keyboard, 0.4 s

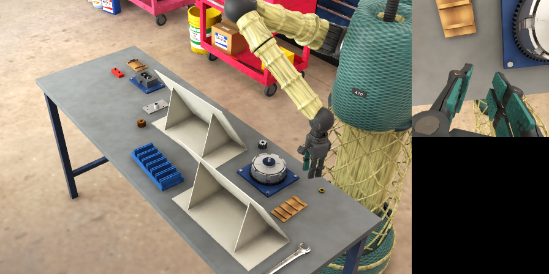R 389 1210 1339, -1 100 0, -25 0 97, 34. Camera 1301, 0 62 79, 100 1 0

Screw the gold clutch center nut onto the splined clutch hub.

> d38 f24 s22 q8
